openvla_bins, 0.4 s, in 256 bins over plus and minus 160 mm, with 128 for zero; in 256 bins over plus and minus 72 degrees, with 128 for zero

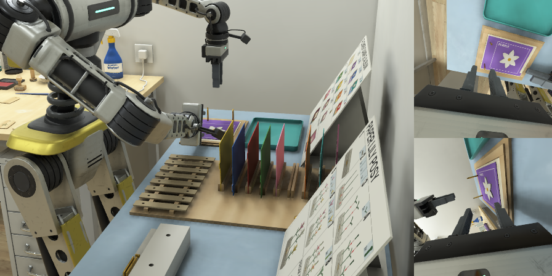R -18 -40 1570, 22 -4 97, -6 100 6, 50. L 32 -171 1698, 1 93 36, -23 35 -91, 28. Base. Camera 585, -1 -93 -36

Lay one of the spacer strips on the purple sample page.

113 92 85 127 131 117 117 129 131 124 128 128 128 64 128 128 128
